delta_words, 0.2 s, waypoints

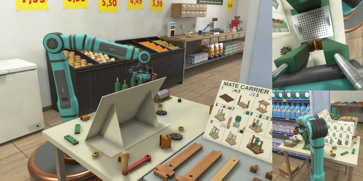R 21 481 1431, -12 98 -14, -73 0 68, 58. Base. Camera 1401, 0 31 95, 100 0 0

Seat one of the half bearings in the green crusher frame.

R right 2 up 13 away 1
